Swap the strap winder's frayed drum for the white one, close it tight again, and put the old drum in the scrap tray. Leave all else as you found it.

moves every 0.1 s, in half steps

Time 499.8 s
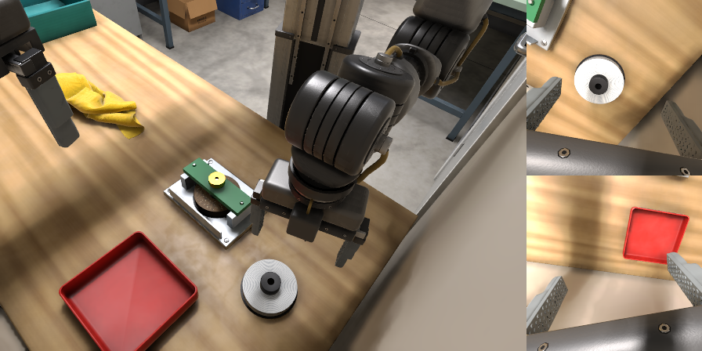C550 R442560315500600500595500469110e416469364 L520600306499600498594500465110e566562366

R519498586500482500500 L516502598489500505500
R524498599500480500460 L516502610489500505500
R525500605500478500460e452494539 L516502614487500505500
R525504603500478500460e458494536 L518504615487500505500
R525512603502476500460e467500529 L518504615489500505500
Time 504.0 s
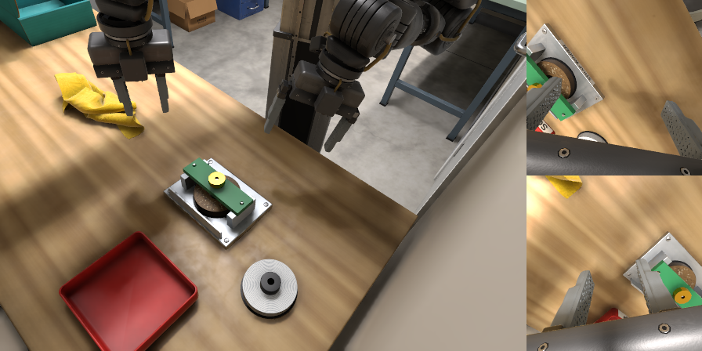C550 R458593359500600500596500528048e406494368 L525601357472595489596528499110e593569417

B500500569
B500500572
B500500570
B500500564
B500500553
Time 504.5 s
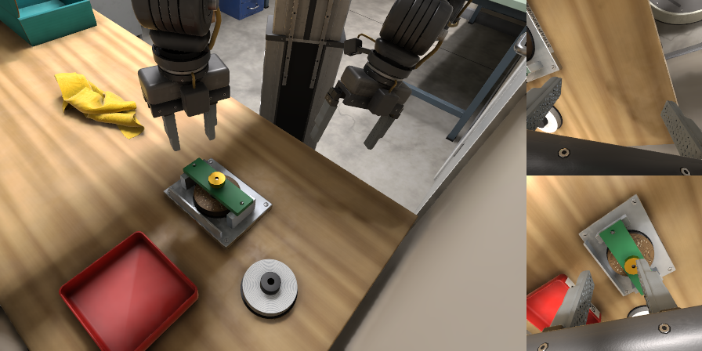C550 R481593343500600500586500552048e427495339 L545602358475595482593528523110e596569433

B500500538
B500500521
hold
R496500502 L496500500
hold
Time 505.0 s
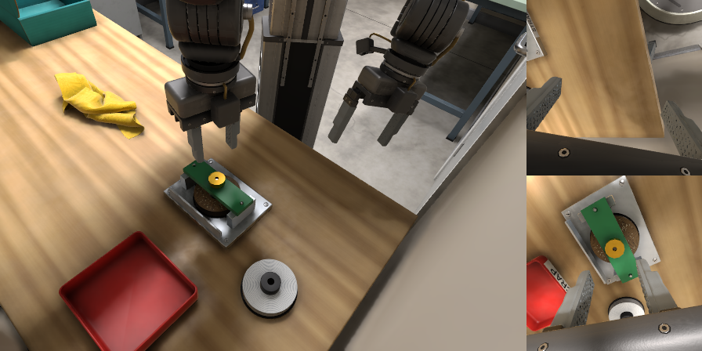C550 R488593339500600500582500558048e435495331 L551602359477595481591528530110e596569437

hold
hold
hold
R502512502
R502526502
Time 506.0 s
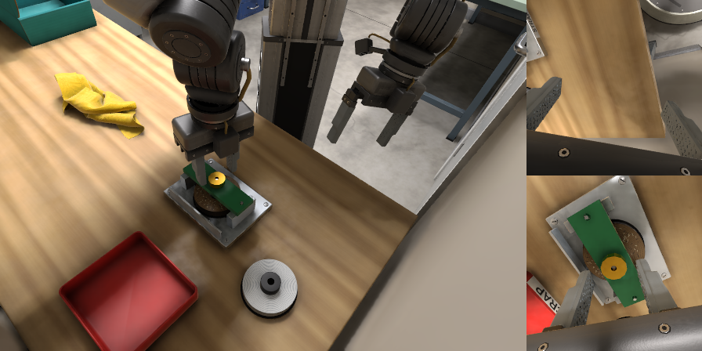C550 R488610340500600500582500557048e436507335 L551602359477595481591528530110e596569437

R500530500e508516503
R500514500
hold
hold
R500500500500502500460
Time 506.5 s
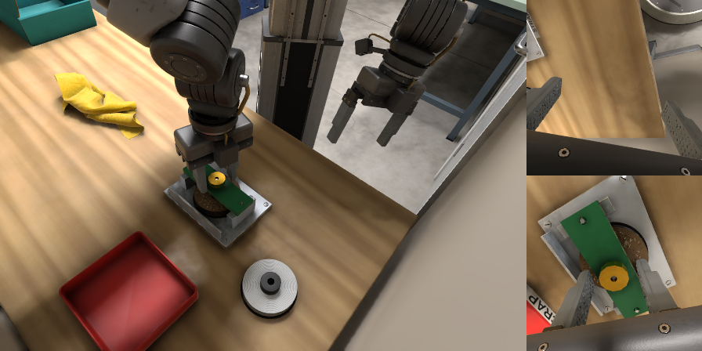C550 R488614340500600500582500557048e437509335 L551602359477595481591528530110e596570437

R500500500500502500460
R500500500500500500460
R500500500500500500468
hold
hold
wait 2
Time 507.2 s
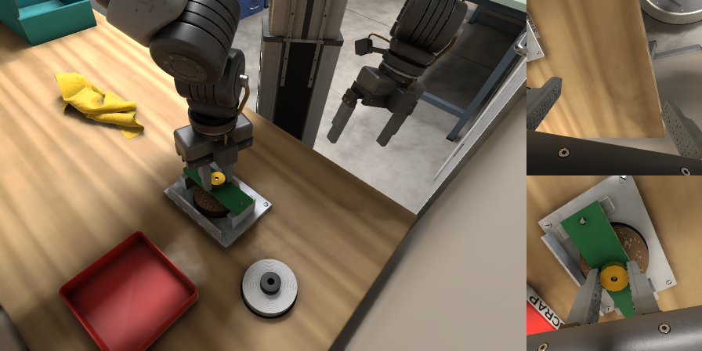C550 R488614340500600500583500556028e437509335 L551602359477595481591528530110e596570437

R500500500500476500500
R500500500500450500500
R500500500500418500500
R500498500500396500500e518478486
R500498500500384500500
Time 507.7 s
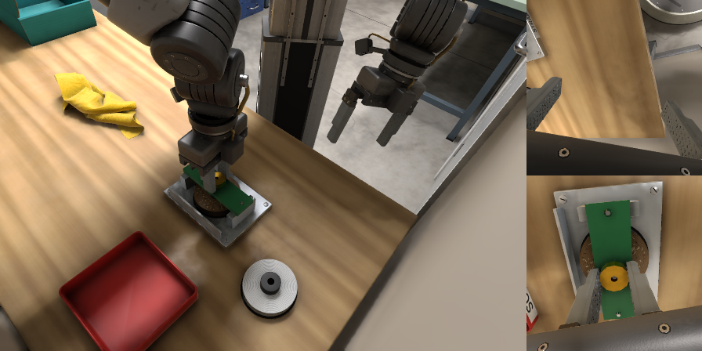C550 R488614340500600500545500589028e439507334 L551602359477595481591528530110e596570437

R500498500500382500500e507490495
R500498500500382500500
R500498500500382500500e498502502
R500498500500382500500
R502498500500382500500e496502502
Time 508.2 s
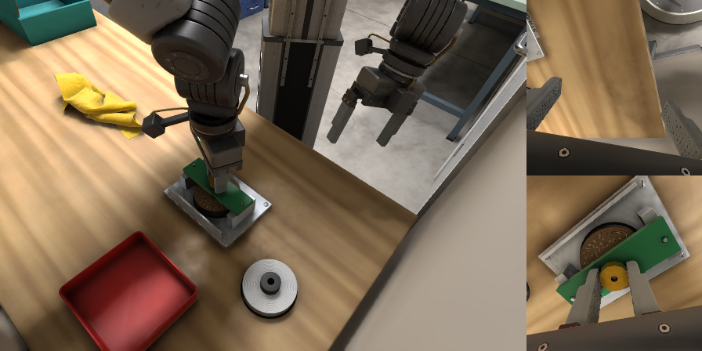C550 R488614340500600500447500585028e440505333 L551602359477595481591528530110e596569437

R500498500500382500500
R500498500500382500500e496504504
R500498502500382500500
R500498502500382500500e496506504
R500498502500380500500
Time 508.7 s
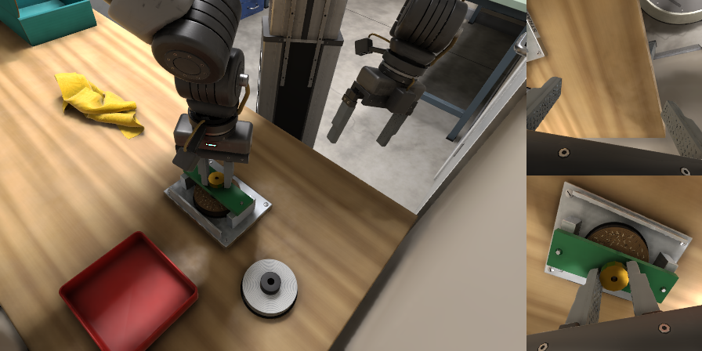C550 R488613340500600500400500499028e440505333 L551602359477595481591528530110e596569437

R500498502500380500500e500500500
R500498502500380500500e502496498
R500498502500380500500e498502502
R500498502500382500500e498502502
R500498500500382500500
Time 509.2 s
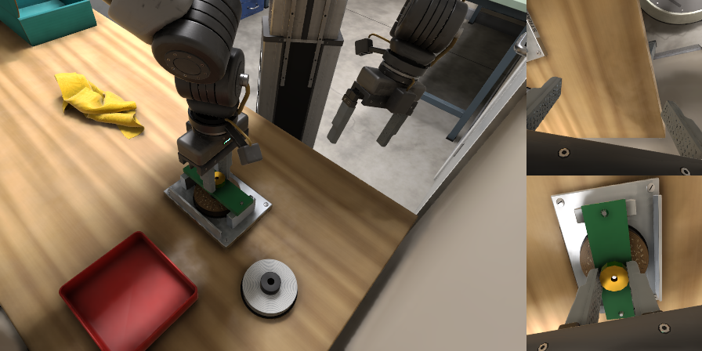C550 R488613340500600500450500413028e440505333 L551602359477595481591528530110e596569437

R500498500500382500500e500498500
R500498500500380500500e500500500
R500498500500380500500e496506504
R500498500500384500500
R500498500500406500500
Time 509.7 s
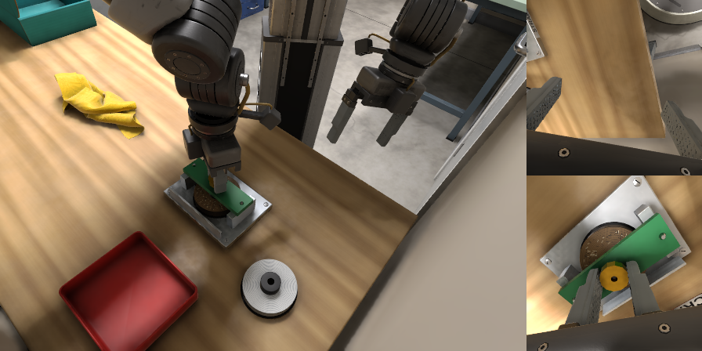C550 R488613340500600500548500412028e440505333 L551602359477595481591528530110e596569437

R500498500500434500510
R500498500500484500509
R500498500500532500500
R500500502500576500500
R500500502500600500500
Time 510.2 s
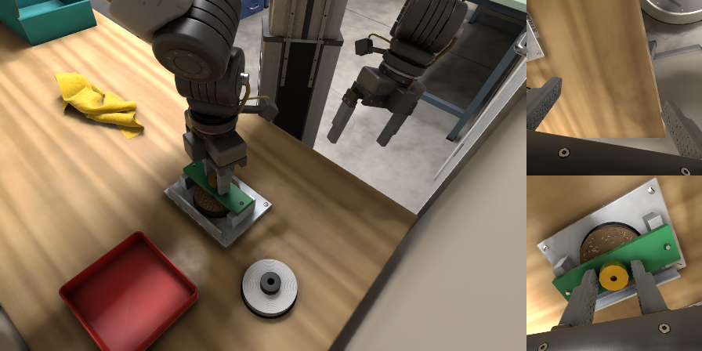C550 R488613340500600500550500414037e440505333 L551602359477595481591528530110e596569437

R500500500500614500500
R500500500500616500500
R500500500500618500500e489520513
R500500500500616500500
R500500500500616500500
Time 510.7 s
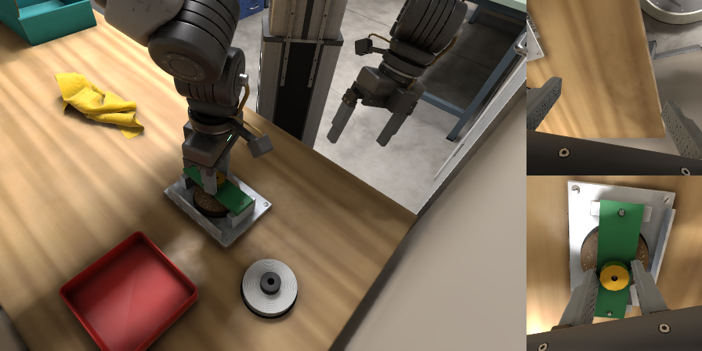C550 R488613340500600500454500411037e436511336 L551602359477595481591528530110e596569437

R500500502500616500500
R500500500500618500500
R500500500500616500500
R500500498500616500500e495516512
R500500500500616500500
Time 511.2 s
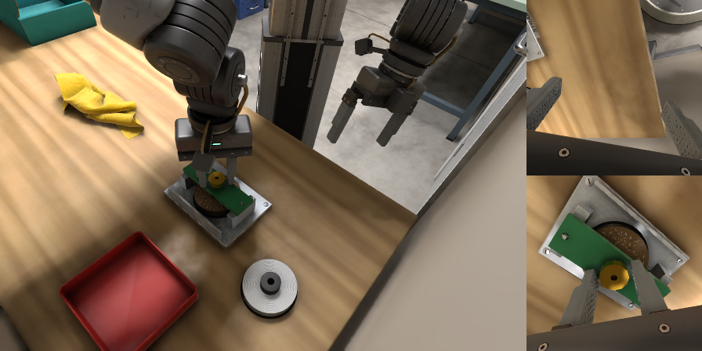C550 R488613340500600500400500491037e433516340 L551602359477595481591528530110e596569437

R502500500500618500500
R500500502500618500500
R500500500500616500500
R500500500500616500500e499516510
R500500500500616500500
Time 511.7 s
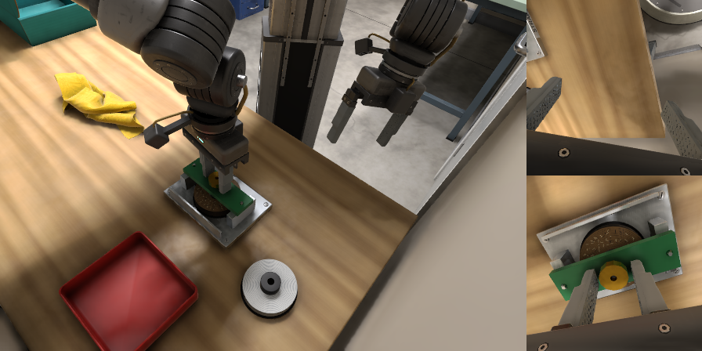C550 R488613340501600500440500580037e431521344 L551602359477595481591528530110e596569437

R500500500500616500500e502504502
R500500500502618500500e502500498
R502500500502616500500
R502500500500616500500e502498498
R500500502500616500500
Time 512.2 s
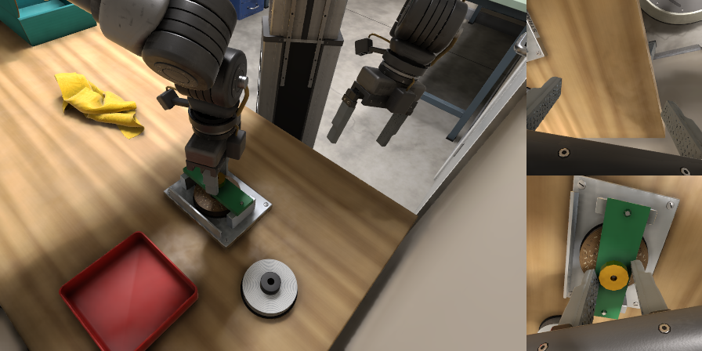C550 R488613340500600500537500593037e431522344 L551602359477595481591528530110e596570437

R500498500500616500500e500498498
R498500502500612500500e502496496
R500500500500594500500
R500500500500570500500
R500500500500538500500
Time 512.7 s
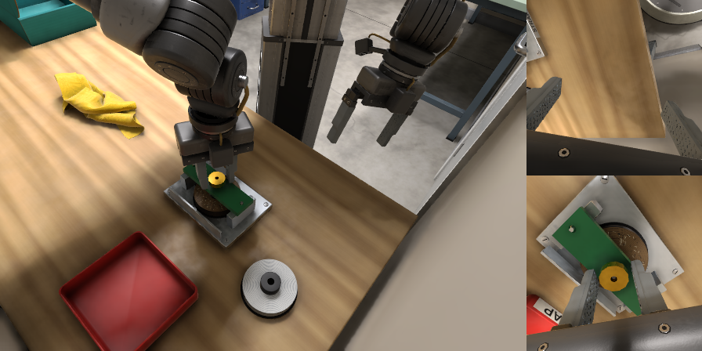C550 R488613340500600500595500533037e431522345 L551602359477595481591528530110e596569437

R500500500500514500500
hold
R500500500500500500485
hold
hold
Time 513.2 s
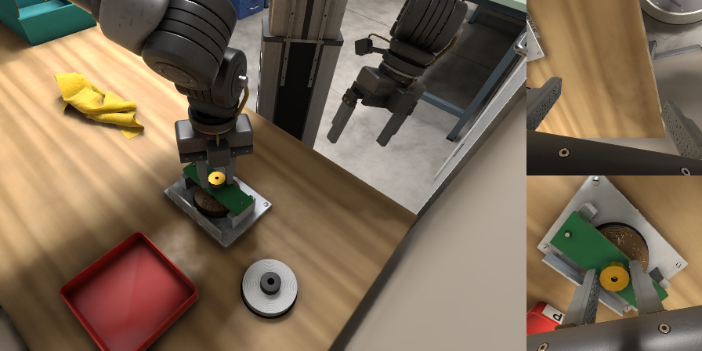C550 R488613340500600500596500526028e431523345 L551602359477595481591528530110e596569437

hold
hold
hold
R500498500500478500490
R500498500500452500500e503488490
R500498500500422500500
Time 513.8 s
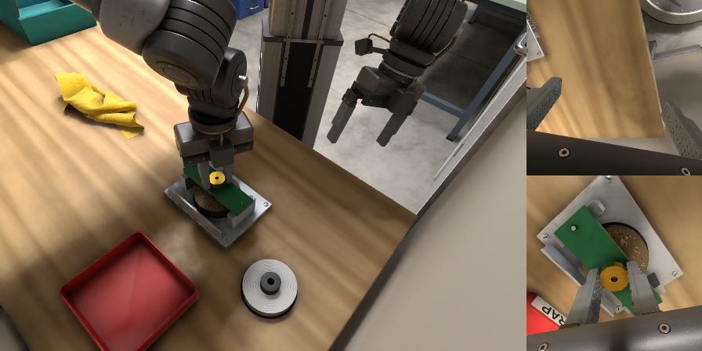C550 R488613340500600500589500546028e431522344 L551602359477595481591528530110e596569437

R500498500500400500500
R500498500500388500500
R502498500500386500500e508476483
R502498500500386500500
R502498500500386500500
